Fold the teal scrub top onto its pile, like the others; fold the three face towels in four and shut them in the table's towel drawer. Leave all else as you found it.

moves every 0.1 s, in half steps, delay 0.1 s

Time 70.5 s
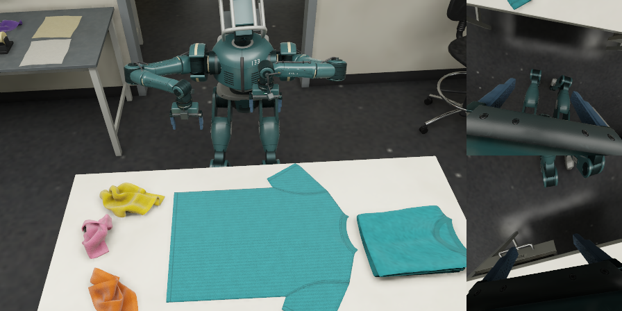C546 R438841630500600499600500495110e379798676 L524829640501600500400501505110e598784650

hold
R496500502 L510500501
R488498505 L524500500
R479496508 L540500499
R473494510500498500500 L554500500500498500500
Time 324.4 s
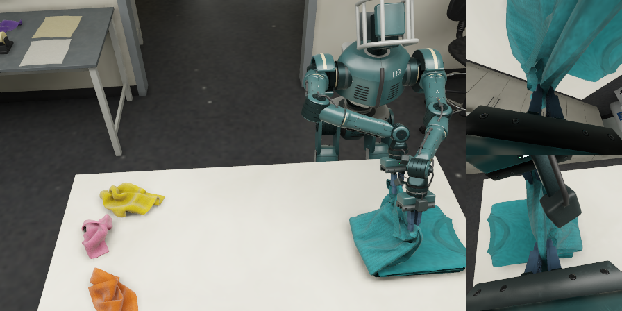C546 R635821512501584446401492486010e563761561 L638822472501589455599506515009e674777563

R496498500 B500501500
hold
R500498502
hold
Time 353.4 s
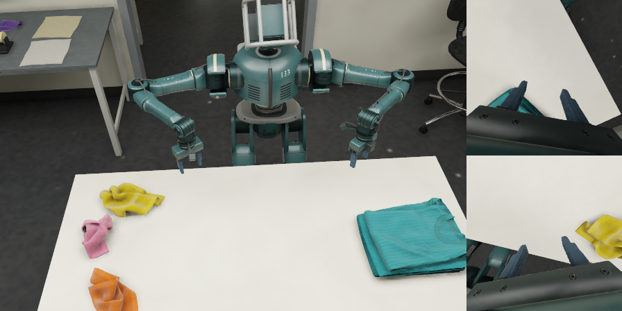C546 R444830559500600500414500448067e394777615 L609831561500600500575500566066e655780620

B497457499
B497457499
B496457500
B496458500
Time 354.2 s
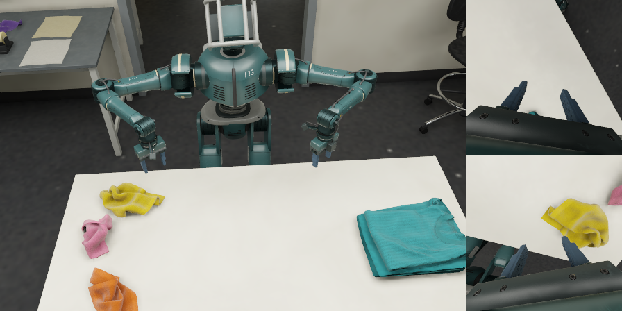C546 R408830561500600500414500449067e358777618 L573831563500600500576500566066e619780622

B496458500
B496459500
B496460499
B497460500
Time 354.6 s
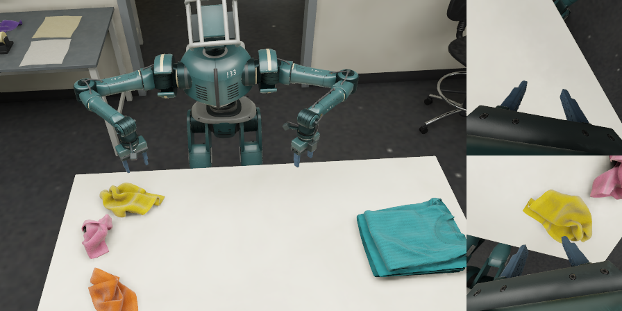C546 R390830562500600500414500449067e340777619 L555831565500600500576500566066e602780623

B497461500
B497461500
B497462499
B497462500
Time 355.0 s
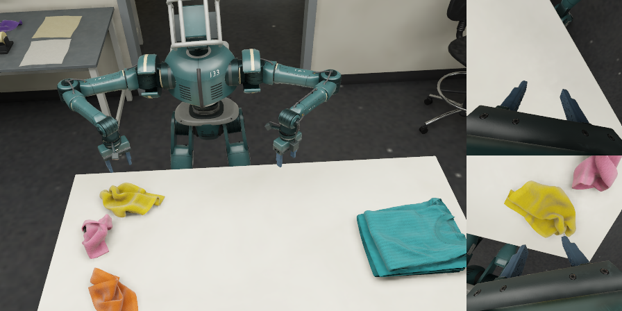C546 R373830563500600500414500449067e324777620 L538831565500600500576500565066e585780624

B497463500
B497464500
B497466500
B497467500
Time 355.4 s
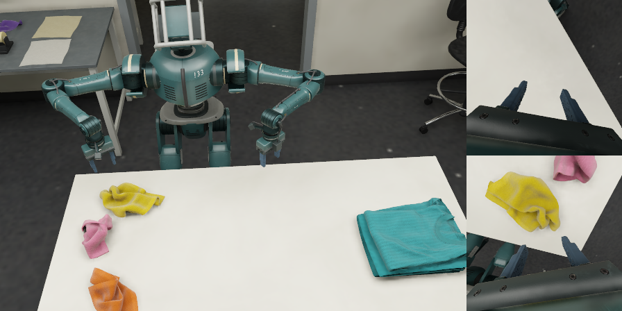C546 R358830564500600500414500449067e308777621 L522831566500600500576500565066e569780625

B497467500
B497468500
B498469500
B498470500
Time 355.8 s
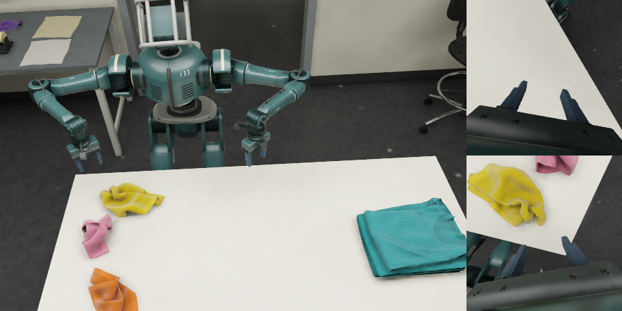C546 R344830565500600500414500449067e294777622 L509831567500600500576500565066e555780626

B498471500
B497472499
B498474499
B498475500
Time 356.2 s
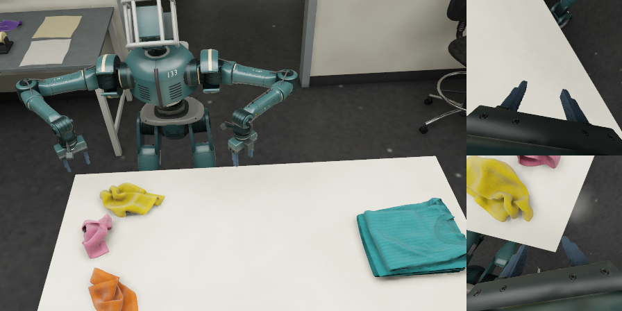C546 R331830566500600500414500449067e282777623 L496831568500600500576500565066e543780627

B498476500
B498477500
B498479500
B498480500
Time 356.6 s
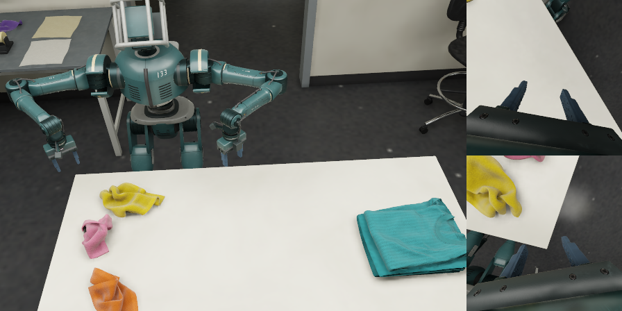C546 R321830566500600500414500449067e272777623 L486831568500600500576500565066e533780627

B498482500
B499483500
B499484500
B499486500
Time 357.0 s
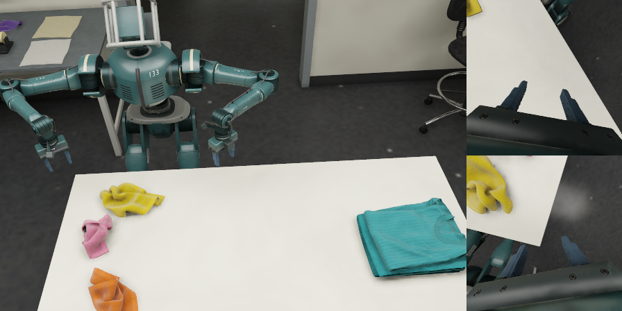C546 R313830567500600500414500449067e264777624 L478831569500600499576500565066e525780628

B499488500
B499489500
B499490500
B499492500
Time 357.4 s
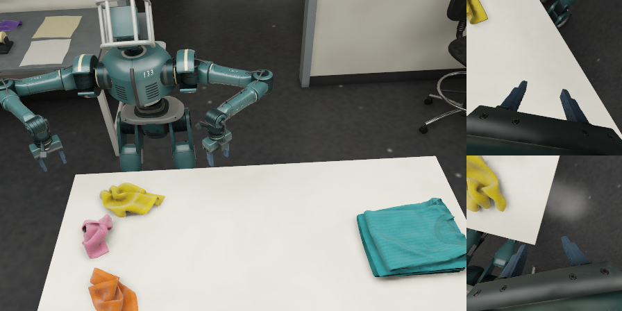C546 R308830567500600500414500449067e258777624 L473831569500600500576500565066e519780628

B500493500
B500495500
B500496500
hold
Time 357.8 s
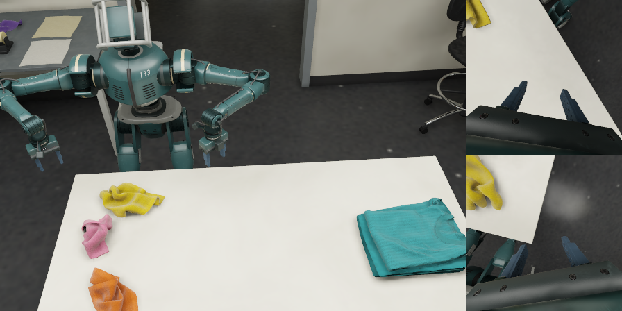C546 R305830567500600500414500449067e255777624 L470831569500600500576500565066e516780628

hold
hold
L496502498500494500500
L490502497500490502500
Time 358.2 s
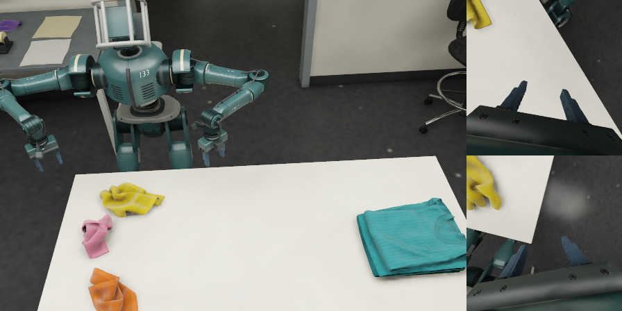C546 R304830567500600500414500449067e255777624 L469831569500600500576500565066e516780628

L486504497500486502500
L484504497498482502497
L482506495498478502500
L480506493498476504500
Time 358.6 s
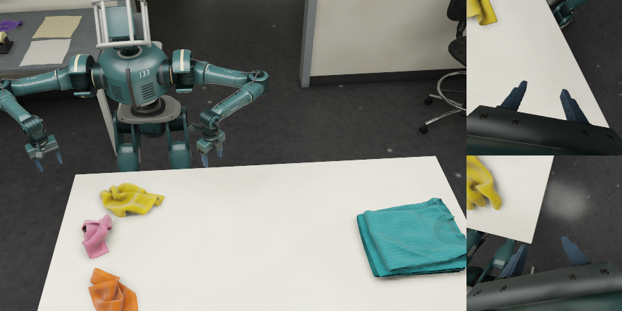C546 R304830567500600500414500449067e255777624 L467832569499600499569501572064e515781627

L476506492498474504500
L474506492498472504500
L472508492498468504500
L471510492498464504497
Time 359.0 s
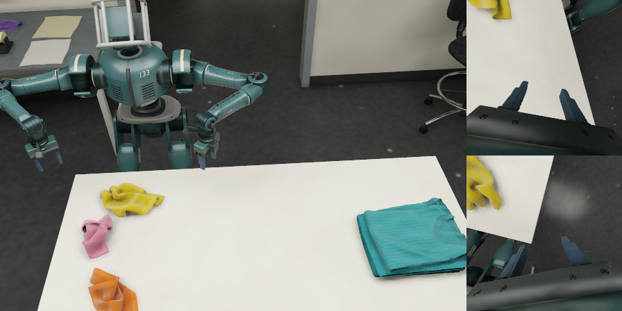C546 R304830567500600500414500449067e255777624 L462833567497600497554504584063e514781624

L467510492498462504500
L467508490498462506500
L467508490498462506500
L469508492498462504500
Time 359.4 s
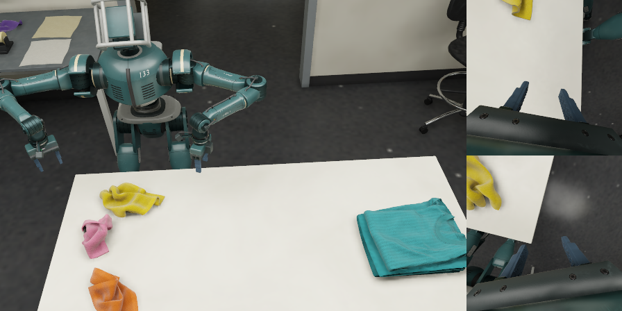C546 R304830567500600500414500449067e255777624 L455835565495600494529507595060e513782620

L469510492498464504500
L469510490498462506497e491498481
L467510490498462506500
L467508490498462504500
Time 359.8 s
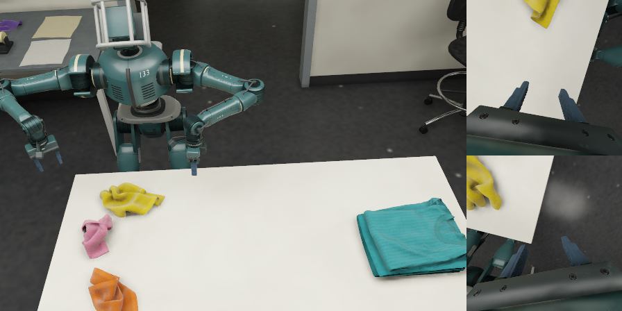C546 R304830567500600500414500449067e255777624 L449837564494599491502509600058e510783616

L469510490498462504500
L469510490498462506500
L469508490498462506500
L469508492498462504497
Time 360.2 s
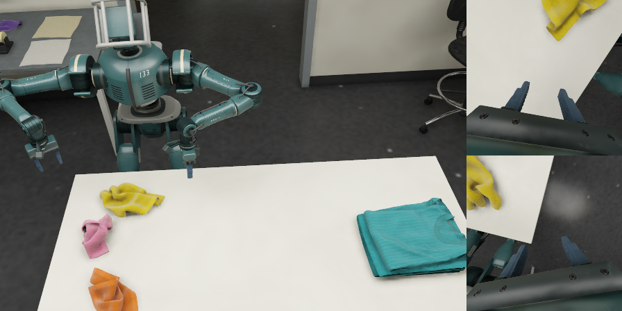C546 R304830567500600500414500449067e255777624 L442839561494599487474511596057e507784610

L469510492496462504500
L464514493496462506500
L458518495497464510500
L454522499495464512500
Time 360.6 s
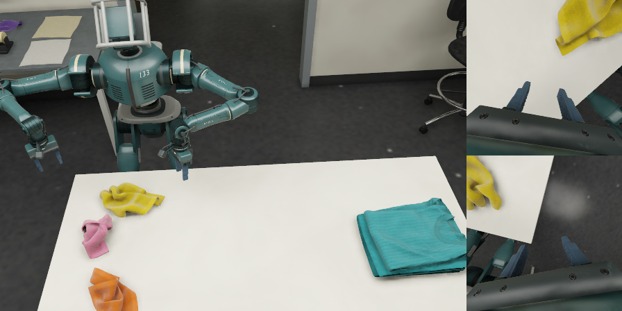C546 R304830567500600500414500449067e255777624 L435841560495598483449512585054e503786605

L450526502495464512500
L450526502495464512497
L452526503495464512497e474520476
L452526503495466512500e474516476
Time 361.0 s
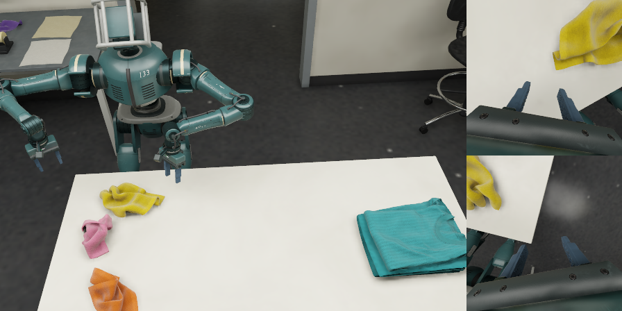C546 R304830567500600500414500449067e255777624 L425846560492597478427509568054e499790600

L454524501495468512500
L458522501495470510500
L464520501495472510500
L468518502497476508500
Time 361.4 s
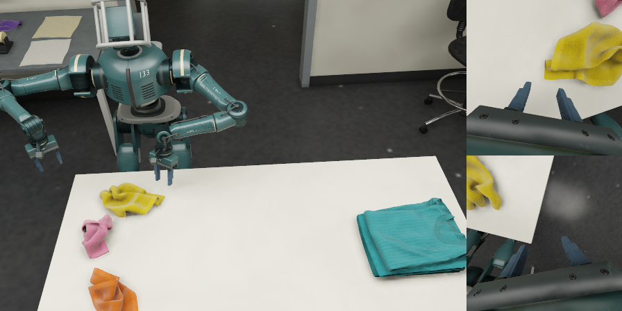C546 R304830567500600500414500449067e255777624 L415851560490596472413505549051e493795595

L472516500497480508500
L476512500498482506500
L480510503498484506500
L484508501498488504500
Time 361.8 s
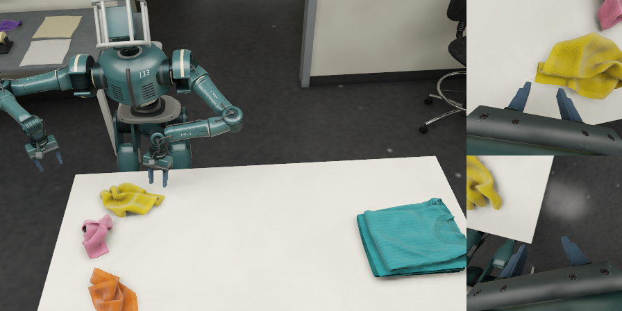C546 R304830567500600500414500449067e255777624 L409855560490594469406501534051e488799592

L490506499498494502500
hold
hold
hold
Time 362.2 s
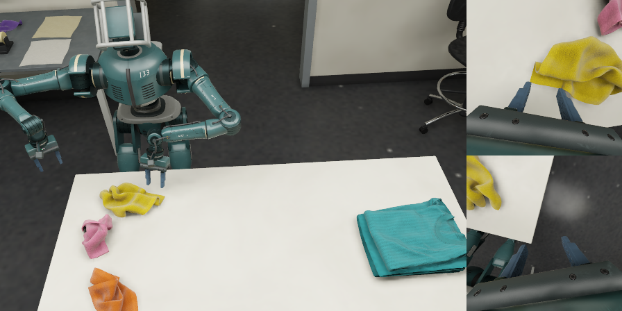C546 R304830567500600500414500449067e255777624 L407856560490594467404500529051e486801592

L498506500500500500497
L496514502502500500496
L494522502
L492526499
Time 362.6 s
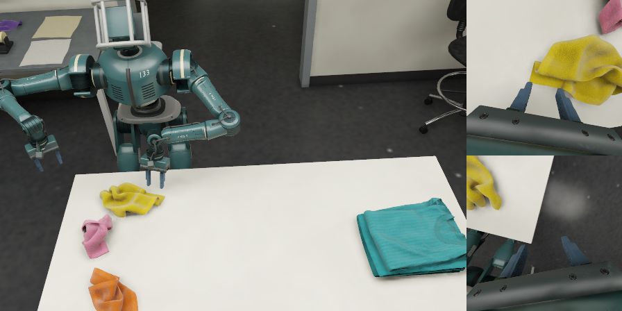C546 R304830567500600500414500449067e255777624 L406858560490594468404500529047e485802592

L490528499
L492530497
L494528494
L497528492
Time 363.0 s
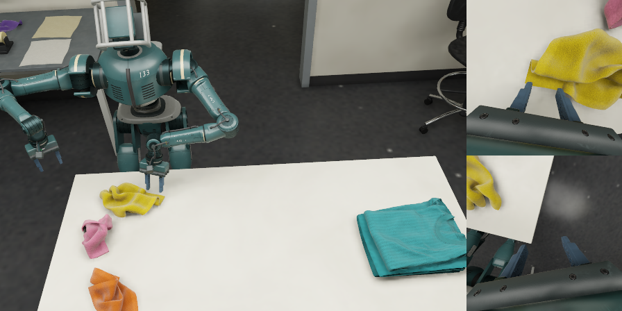C546 R304830567500600500414500449067e255777624 L405864560490594468404500529047e484805591

L497522492
L499518492
hold
hold
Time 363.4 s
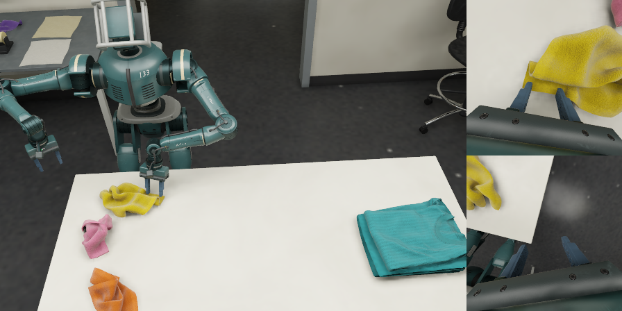C546 R304830567500600500414500449067e255777624 L404868558490594468404500529047e482807591

hold
L500502500
L500504500
L500506500
L500508500500500500497
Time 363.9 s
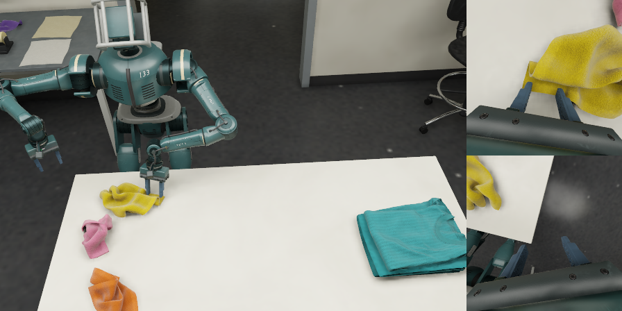C546 R304830567500600500414500449067e255777624 L404869558490594468404500529047e482807592

L500508500
L500508502
hold
hold
L498508502502500500494
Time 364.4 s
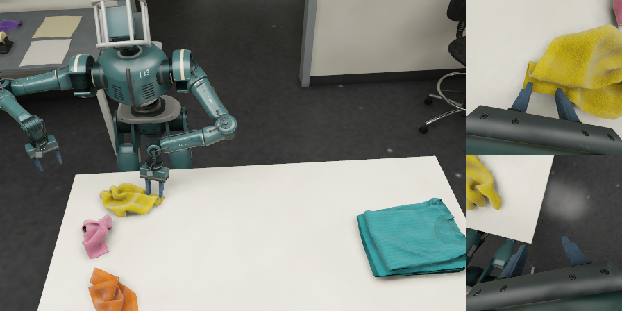C546 R304830567500600500414500449067e255777624 L404869558490594467404500529045e482808592

L496508502
L496508502502500500494
L494506504
L494506504500500500494
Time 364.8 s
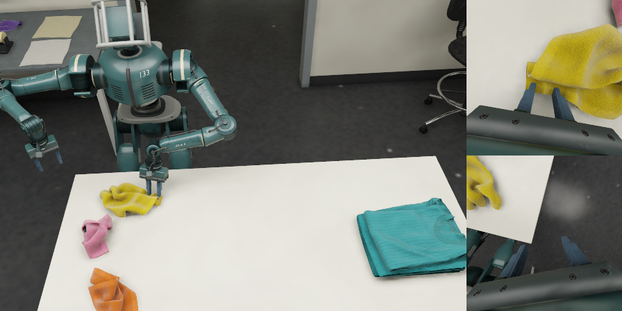C546 R304830567500600500414500449067e255777624 L403869558490594467404500529033e482808591

L492508503
L494506504502500500494
L494506504
L494508504502500500494
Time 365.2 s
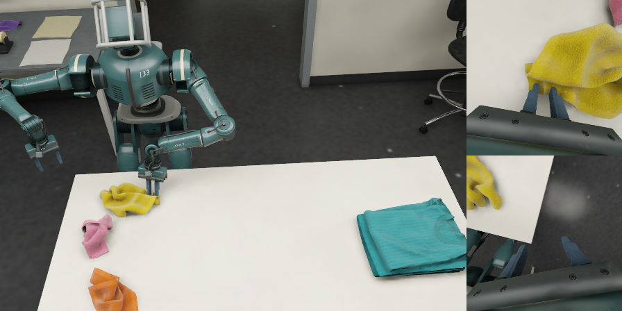C546 R304830567500600500414500449067e255777624 L402869558490594467404500529021e480808591

L494506504
L494506504500500500492
L492506503500500500492
L494506504
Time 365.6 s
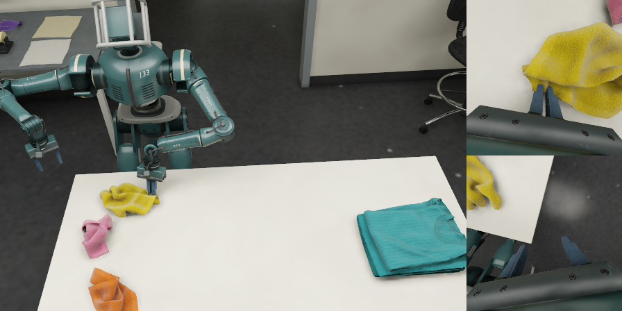C546 R304830567500600500414500449067e255777624 L401869559490594467404500529006e479809590

L496508504502500500495
hold
hold
L500506502
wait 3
L500492502
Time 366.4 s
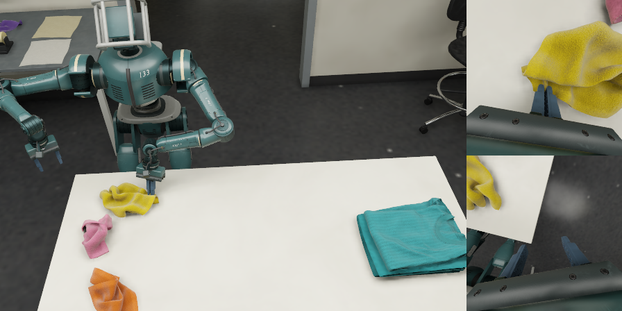C546 R304830567500600500414500449067e255777624 L400869559490594467404500529003e479809590

L500484506
L499470508
L499458510
L497448508
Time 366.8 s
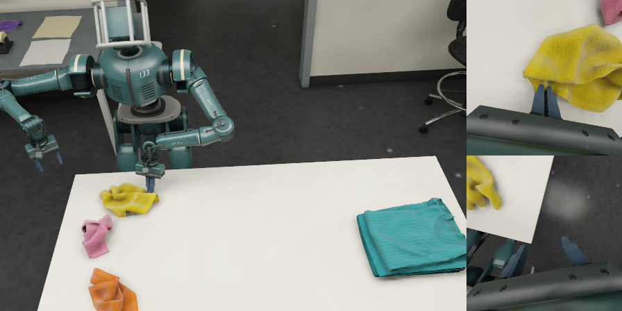C546 R304830567500600500414500449067e255777624 L400865560490594467404500529003e479808590

L498444506500502502500
L496444504500506502500
L496444502498508500500
L494446500498508500500e501468490
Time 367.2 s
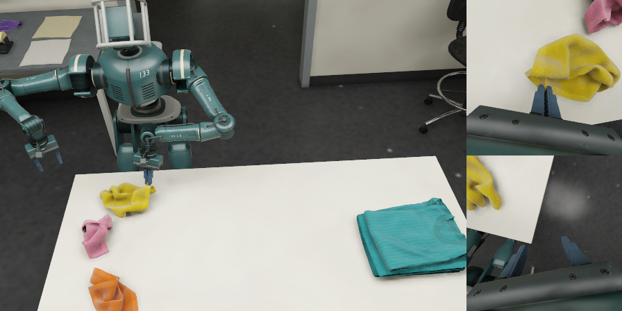C546 R304830567500600500414500449067e255777624 L399853562489594467405499531003e480803589

L492446499498510502500
L494446500498510502500
L494450500498508502500
L496460500498506500500
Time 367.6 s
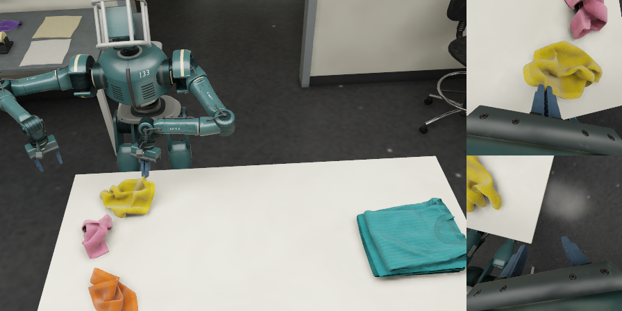C546 R304830567500600500414500449067e255777624 L398842561486593466407499538003e480797587

L496472500498504500500
L498484500
hold
hold
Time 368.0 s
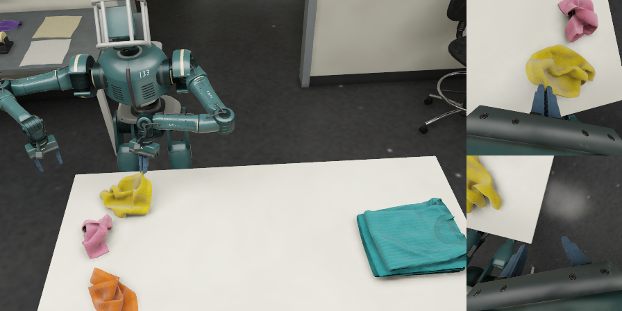C546 R304830567500600500414500449067e255777624 L398837561485593466408500539003e480794586

L500502500500502500500
hold
hold
hold
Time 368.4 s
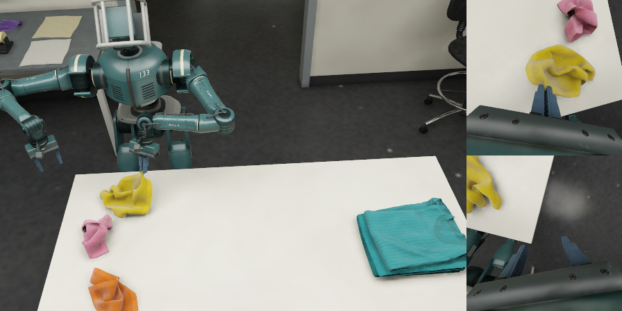C546 R304830567500600500414500449067e255777624 L398837561485593466408500540003e480794586

hold
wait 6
L500488500500504502500
L502476498500508502500
L502464498498512502500
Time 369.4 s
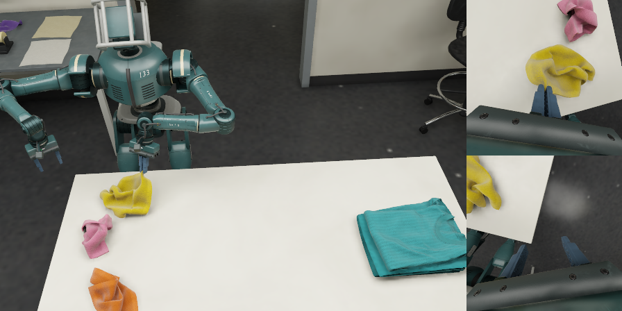C546 R304830567500600500414500449067e255777624 L398836561484593466409500541003e480794586

L502458496498516502500
L502450496498518502500
L504442494498520502500
L506434494496524502500e518464507
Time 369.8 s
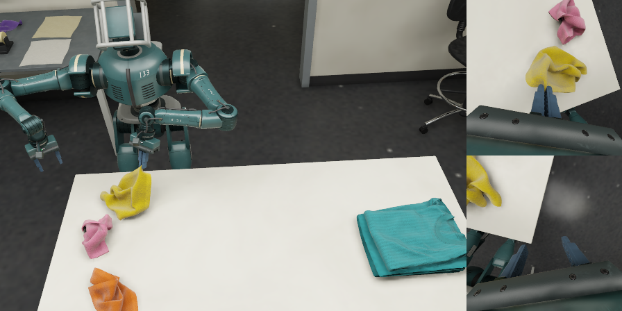C546 R304830567500600500414500449067e255777624 L398828561480592467413499550003e483790587

L506428494496526502500
L506426496496526504500
L506426494496526504500
L506428494498528504500
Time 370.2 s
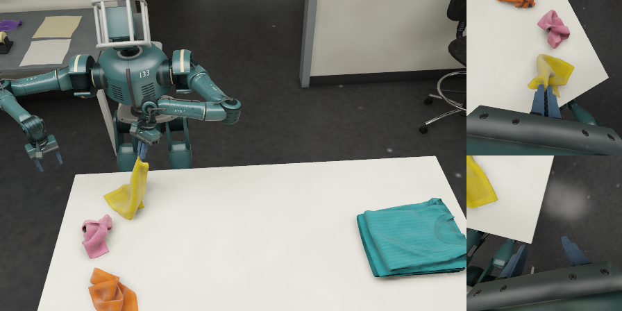C546 R304830567500600500414500449067e255777624 L399813560473591468423499564003e486783588

L509428493498528502500
L515432491498528504500
L521434489496530504500
L525436488498532506500
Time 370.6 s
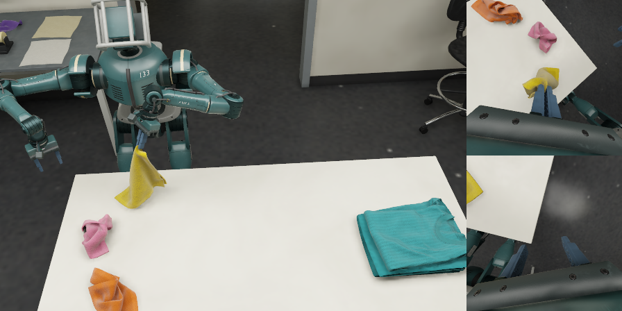C546 R304830567500600500414500449067e255777624 L401798558465590473438499578003e488778590

L525436488498534504500
L525438488498534504500
L523438488498532504500e500478502
L523436488498532506500
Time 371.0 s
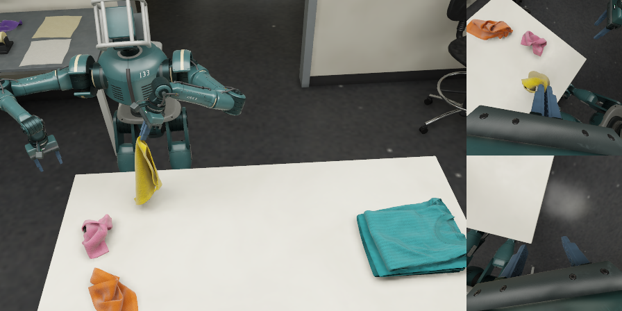C546 R304830567500600500414500449067e255777624 L407784556456588481458499591003e490775591

L525438488498532506500
L523444490498530504500
L521446489498528504500
L519452491498524504500
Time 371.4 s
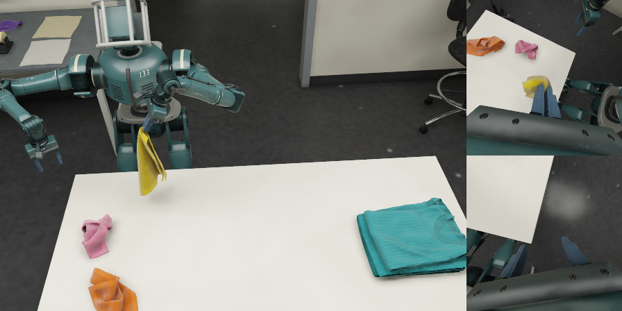C546 R304830567500600500414500449067e255777624 L412772553450586491479498598003e488771591

L517460493498520502500
L512470495498516502500
L508476497498514502500
L506486498
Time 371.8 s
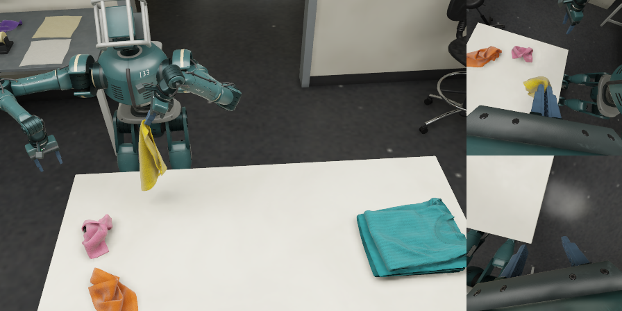C546 R304830567500600500414500449067e255777624 L415763552447585498494499600003e485767589

hold
hold
hold
hold
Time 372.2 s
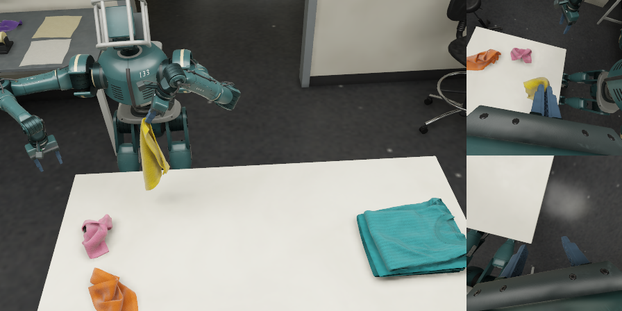C546 R304830567500600500414500449067e255777624 L416761551447585499498500600003e484767589

hold
L500502498
hold
hold
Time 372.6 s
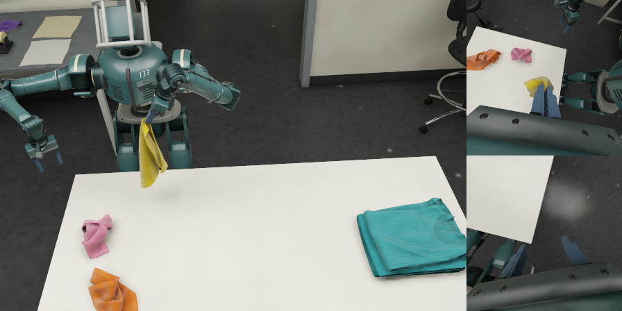C546 R304830567500600500414500449067e255777624 L416761551447585499498500600003e484767589

hold
hold
hold
hold
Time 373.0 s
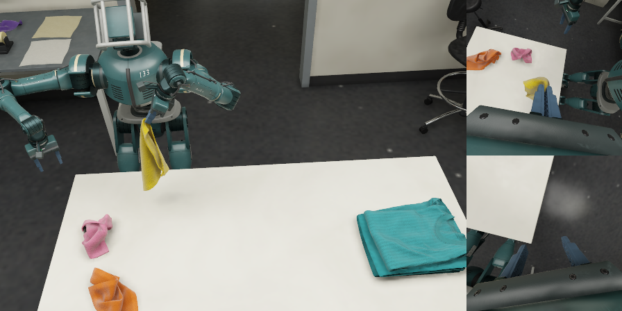C546 R304830567500600500414500449067e255777624 L416761551447585499498500600003e484767589

E500496
E497477
E493449
E489427
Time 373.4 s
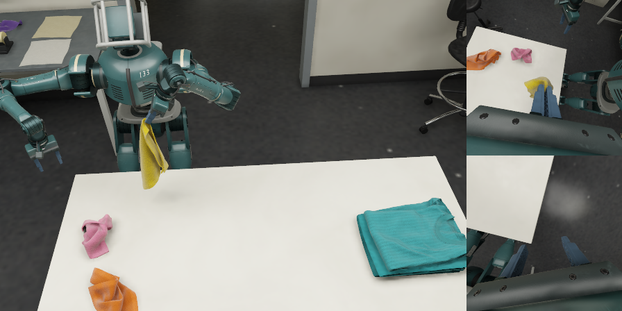C546 R304830567500600500414500449067e255777624 L416761551447585499498500600003e484767589

E489425
E492446
hold
hold
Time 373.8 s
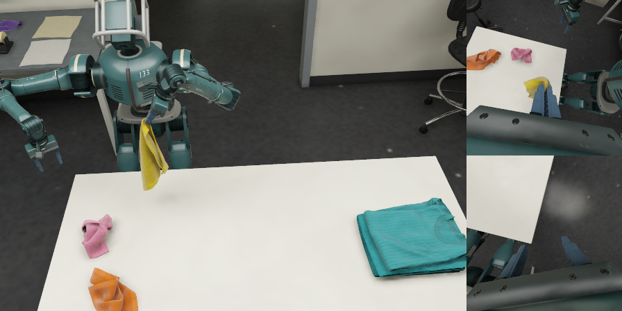C546 R304830567500600500414500449067e255777624 L416761551447585499498500600003e484767589

hold
hold
hold
hold
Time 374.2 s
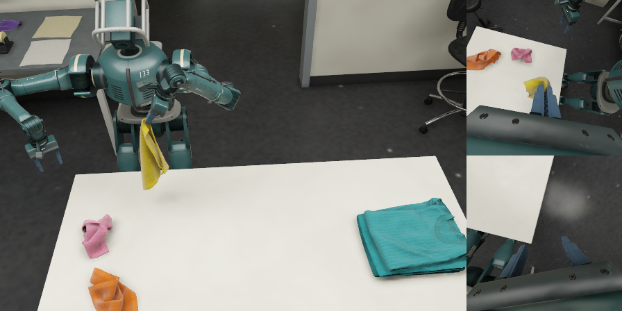C546 R304830567500600500414500449067e255777624 L416761551447585499498500600003e484767589

hold
hold
hold
hold
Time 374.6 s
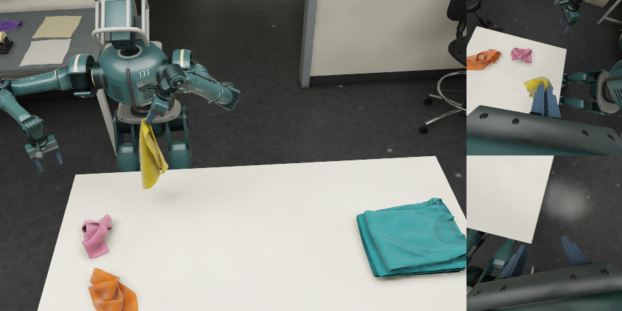C546 R304830567500600500414500449067e255777624 L416761551447585499498500600003e484767589

hold
B500501500
B500503500
B500506500
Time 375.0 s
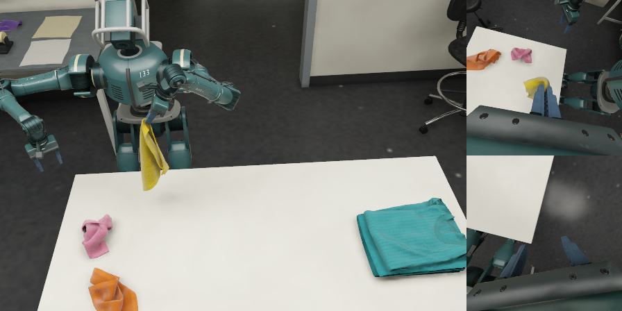C546 R304830567500600500414500449067e255777624 L416761551447585499498500600003e485767589

B500509500
B500512500
B500515500
B500519500
